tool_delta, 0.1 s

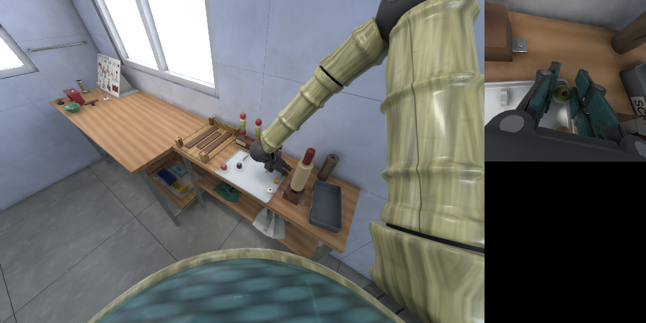R 209 599 529, 60 76 26, 55 -15 -82, 25. Head -6 46. Camera 641, 0 72 70, 100 0 0

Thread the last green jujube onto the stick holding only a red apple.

R501500500500500500496
